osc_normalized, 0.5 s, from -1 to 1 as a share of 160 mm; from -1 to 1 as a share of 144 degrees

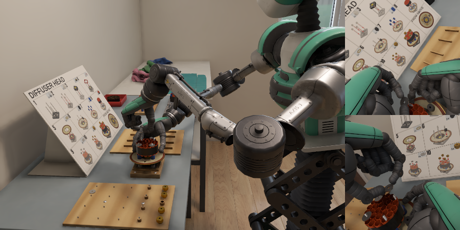R 526 91 879, 2 86 -50, 100 -2 2, 46, tips 18 5 125, 15 89 126, 6 44 74, -10 40 66, -21 39 59. L 545 96 935, 0 0 -100, -90 45 0, 5, tips 18 -32 107, 19 -60 108, 6 -45 64, -10 -41 58, -21 -41 53. Base. Camera 375 927 1296, 8 -94 -34, -100 -8 -2

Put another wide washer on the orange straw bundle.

[0.000, 0.000, 0.000, 0.000, 0.000, 0.000, 0.06, 0.000, -0.006, -0.008, 0.000, 0.000, 0.000, 0.000, 0.000, 0.000, 0.000, 0.000, 0.000, 0.000, 0.000, 0.000, 0.015, 0.014, -0.064, 0.000, 0.000, 0.000, 1.00, 0.000, 0.000, 0.000, 0.000, 0.000, 0.000, 0.000, 0.000, 0.000, 0.000, 0.000, 0.000, 0.000, 0.000, 0.000, 0.000, 0.000, 0.000]
